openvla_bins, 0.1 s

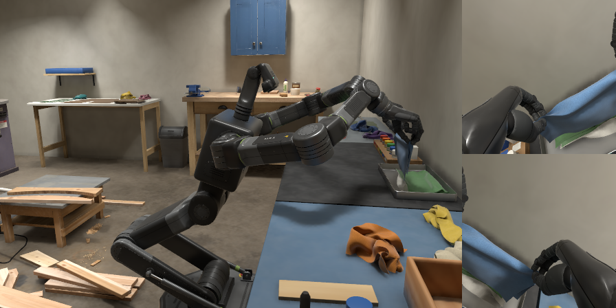R 588 -43 1282, 30 92 23, 94 -24 -24, 0, tips 17 44 122, 24 57 125, 5 53 124, -10 43 56, -22 42 51. L 628 -91 1479, 27 96 12, -94 23 26, 0, tips 17 -43 122, 24 -59 125, 6 -57 125, -10 -42 56, -22 -42 51. Base. Camera 459, -2 -97 -24

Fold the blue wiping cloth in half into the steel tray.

139 128 126 127 129 125 0 128 128 128 128 128 128 128 128 128 128 128 128 128 128 128 139 128 126 127 129 125 0 128 128 128 128 128 128 128 128 128 128 128 128 128 128 128 128 128 128
